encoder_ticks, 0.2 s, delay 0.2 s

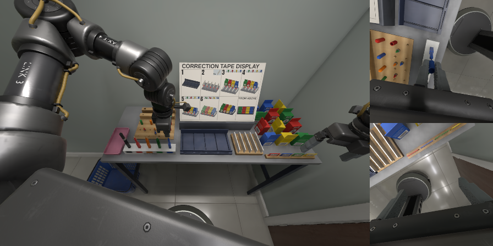R joints -39 135 32 120 -59 21 153, 445 -385 210, 0 0 -100, 0 -100 0, 110. L joints 114 27 -111 130 -69 11 117, 410 179 164, 0 0 -100, -97 -26 0, 12. Torso joints 755. Camera 125 21 597, 63 18 -76, 27 -96 0
1607,3583,2414,3411,1375,2288,3786,110,3350,2352,786,3532,1265,2168,3378,12,755

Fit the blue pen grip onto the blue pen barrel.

1607,3583,2414,3411,1375,2288,3786,110,3317,2348,774,3529,1269,2129,3375,0,755
